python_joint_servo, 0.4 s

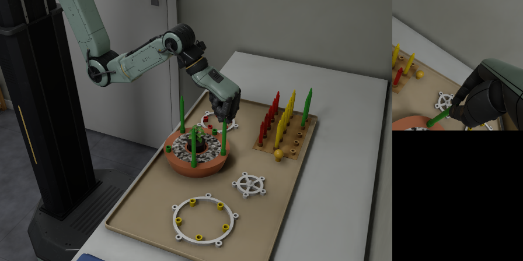R joints 4 13 114 1 -86 -2, 640 -11 194, 7 -1 -100, 100 -2 7, 0, tips 19 48 148, 22 68 150, 8 54 76, -14 52 67. Torso joints 691. Base. Camera 1055 -924 907, -39 70 -60, 87 49 0
arm.servo_j([0.061, 0.232, 1.985, 0.022, -1.507, -0.034])
arm.gripper.move(0.000)
arm.move_thumb(0.019, 0.048, 0.148)
arm.move_index(0.022, 0.068, 0.150)
arm.move_middle(0.008, 0.054, 0.076)
arm.move_ring(-0.014, 0.052, 0.067)
torso.move(0.691)
base.move(0.000, 0.000, 0.000)

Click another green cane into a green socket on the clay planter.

arm.servo_j([0.059, 0.247, 1.992, 0.019, -1.548, -0.033])
arm.move_thumb(0.021, 0.054, 0.146)
arm.move_index(0.023, 0.060, 0.148)
arm.move_middle(0.008, 0.053, 0.081)
arm.move_ring(-0.014, 0.050, 0.072)
torso.move(0.690)
